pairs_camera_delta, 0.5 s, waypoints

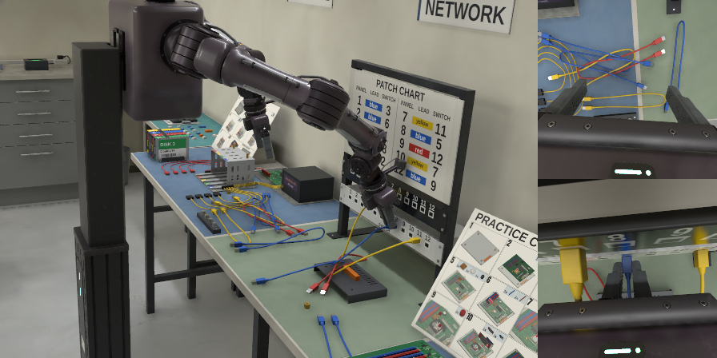R 328 117 1735, 39 79 47, 41 30 -86, 13. L -14 -94 2024, 20 91 37, 25 31 -91, 110. Base. Camera 805, 4 -95 -31

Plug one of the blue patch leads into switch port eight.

R: position x=+0 y=+2 z=+1 rotation rx=+0.0 ry=+0.2 rz=-0.5 grip=+15 | L: position x=+0 y=+0 z=+0 rotation rx=-0.3 ry=-0.1 rz=+0.2 | base forward=+0 left=+0 turn_left=+0.0
